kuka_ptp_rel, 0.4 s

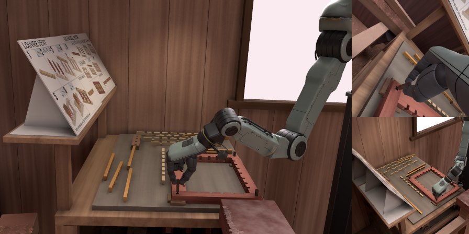R joints -30 23 94 -33 -87 23, 663 213 97, 6 -25 -97, 99 -7 8, 0, tips 20 43 148, 23 66 151, 8 54 76, -14 51 67. Torso joints 612. Base. Camera 764 1267 592, -8 -96 -26, -100 7 5

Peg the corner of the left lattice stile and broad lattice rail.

PTP_REL {A1 -0.19, A2 -0.63, A3 -0.95, A4 -0.53, A5 1.60, A6 1.01}
GRIP(0.2)
